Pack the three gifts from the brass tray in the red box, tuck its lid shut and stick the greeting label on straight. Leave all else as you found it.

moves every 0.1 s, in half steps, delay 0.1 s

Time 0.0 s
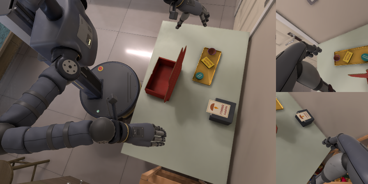C568 R480677272500600500600500502096t515488623i521606624m504606625r487607622l472604602e376624263 L531675388500600500400500498096t515512623i521394624m504394625r487393622l472396602e477656457

hold
R496500509500502500500
R489500522502504499500
R476504540504506500500
R460510557508510498500
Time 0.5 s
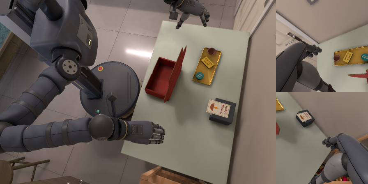C568 R478677275500600501600500500096t515488623i521606624m504606625r487607622l472604602e375623264 L531675388500600500400500498096t515512623i521394624m504394625r487393622l472396602e477656457

R458514557511510499500
R466512538511508499500
R481510519507504501500
R494504506503502501500
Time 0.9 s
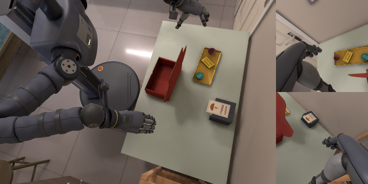C568 R470680286501600508600499493096t515488623i521606624m504606625r487607622l472604602e367620269 L531675388500600500400500498096t515512623i521394624m504394625r487393622l472396602e477656457

hold
hold
hold
B505500496
B516500487
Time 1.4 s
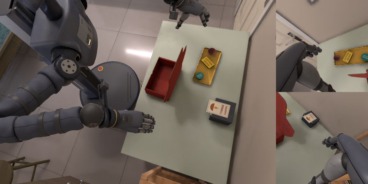C568 R470680286501600508600499493096t515488623i521606624m504606625r487607622l472604602e367620269 L531675388500600500400500498096t515512623i521394624m504394625r487393622l472396602e477656457

R503502501 B532499475
R506504499 B545499465
L507506496 B553498460
R503502498 B556498457
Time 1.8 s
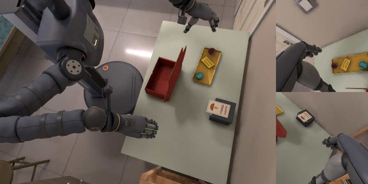C568 R476680279502600508599499485096t515488623i521606624m504606625r487607622l472604602e373620270 L545675375500600500400500506096t515512623i521394624m504394625r487393622l472396602e501656446

B554498459
B545498465
B533499475
B517500488
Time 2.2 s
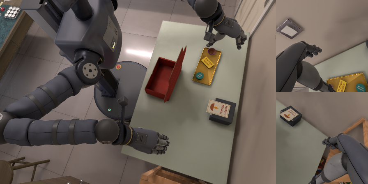C568 R484680267502600508596500473096t515488623i521606624m504606625r487607622l472604602e380620270 L564675354500600500402500518096t515512623i521394624m504394625r487393622l472396602e526656432

R495496504 L495494507
R494496505 L495494507
hold
hold
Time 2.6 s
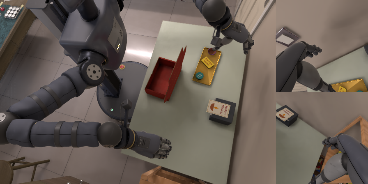C568 R485680266503600508596499472096t515488623i521606624m504606625r487607622l472604602e381620270 L566674353500600500402500519096t515512623i521394624m504394625r487393622l472396602e527656432

hold
hold
hold
E503502
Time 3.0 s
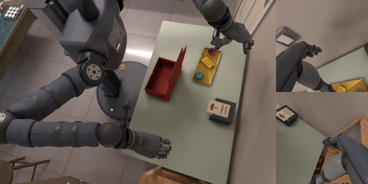C568 R485680266503600508596499472096t515488623i521606624m504606625r487607622l472604602e381620270 L566675353500600500402500519096t515512623i521394624m504394625r487393622l472396602e527656432

E520516
E544536
E564551
E564551
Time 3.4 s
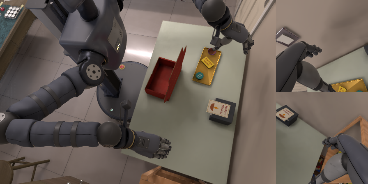C568 R485680266503600508596499472096t515488623i521606624m504606625r487607622l472604602e381620270 L566675353500600500402500519096t515512623i521394624m504394625r487393622l472396602e527656432

E544535
hold
hold
hold
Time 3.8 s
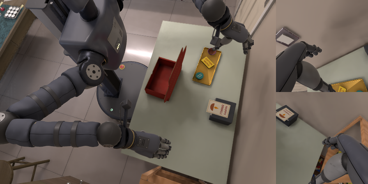C568 R485680266503600508596499472096t515488623i521606624m504606625r487607622l472604602e381620270 L566675353500600500402500519096t515512623i521394624m504394625r487393622l472396602e527656432

hold
hold
hold
L496508502500510500500
L493518503500520500500
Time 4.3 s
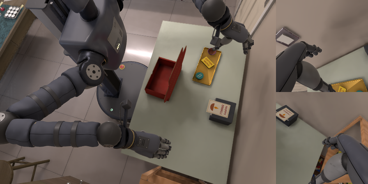C568 R485680266503600508596499472096t515488623i521606624m504606625r487607622l472604602e381620270 L566675353500600500402500520096t515512623i521394624m504394625r487393622l472396602e527656432

L489526505500528500500
L489530505498534501500t500496501i500504501m500504500r500504500l500503502
L486532504498538501500t500489501i500512501m500512500r500512500l500509505
L486532504500538500500t500489501i500514501m500512500r500512500
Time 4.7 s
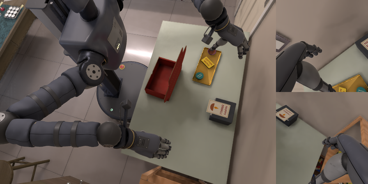C568 R485680266503600508596499472096t515488623i521606624m504606625r487607622l472604602e381620270 L563680354500600500409500541096t515509624i521398625m504396625r488396622l472397603e527661437

L486532504499536498500t500488500i500511500m500512500r500512500l501509504
L486532504498536501500t500488500i500510500m500512500r500512500l501510503
L486532504498536501500t500495500i500502500m500502500r500507500l500506502
L486532504500538500500t501480499i500511500m500506500r500505500l500505501
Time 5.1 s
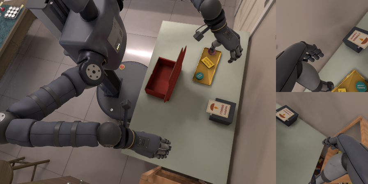C568 R485680266503600508596499472096t515488623i521606624m504606625r487607622l472604602e381620270 L560687354500600499424501565066t515494624i521414626m504413625r488413622l473411609e527668444

L486532504500538500500t500497500i500501500m500501500
L486532504498536501500t501482498i500510499m500508499
L486532504498536501500t499506500i500498500m500502500
L486532504500538500500e494516518
